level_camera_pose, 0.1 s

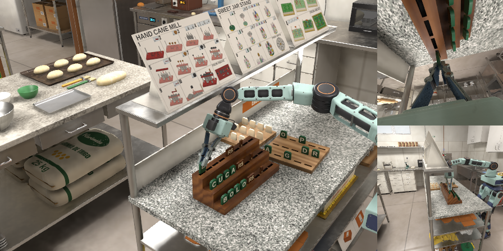R 25 865 1302, -40 85 -35, 73 6 -68, 8. Base. Camera 1046, -2 48 88, 100 4 0
R506716576460585465573506432008 B500500500

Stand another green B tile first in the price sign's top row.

R506717575460585465573506432000
